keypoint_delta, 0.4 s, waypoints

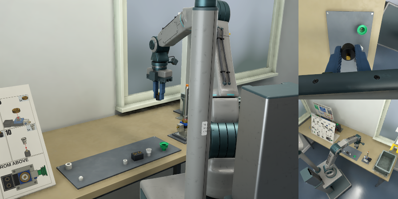R 44 377 1302, 0 100 0, 70 0 -72, 24. Base. Camera 610, 0 29 96, 100 -1 0

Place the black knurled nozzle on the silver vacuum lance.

R581450555511500474488500523 B500500500
